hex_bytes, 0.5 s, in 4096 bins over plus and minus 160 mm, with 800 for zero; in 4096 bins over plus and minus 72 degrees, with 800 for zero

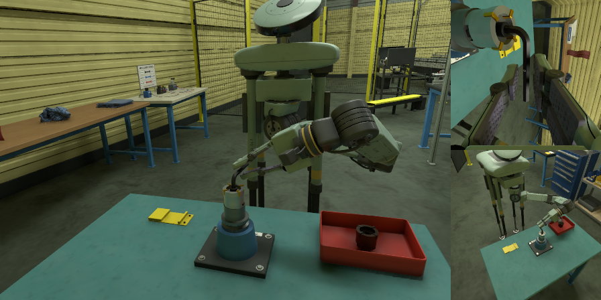R 32 253 606, -82 46 33, -40 -89 23, 19. Base. Camera 451, -2 32 95, 100 5 0

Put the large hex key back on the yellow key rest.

800800800800800800FFF800800800
